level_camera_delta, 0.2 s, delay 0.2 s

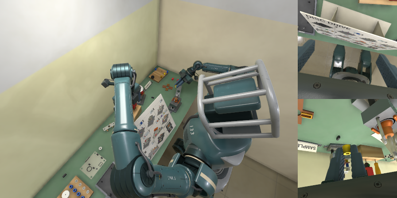R 205 819 745, -63 75 -22, 35 1 -94, 13. L -91 526 345, 0 100 0, 55 0 84, 110. Base. Camera 958, -1 80 60, 100 1 0

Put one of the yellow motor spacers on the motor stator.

R523486442499470500487 L500500500 B500500500
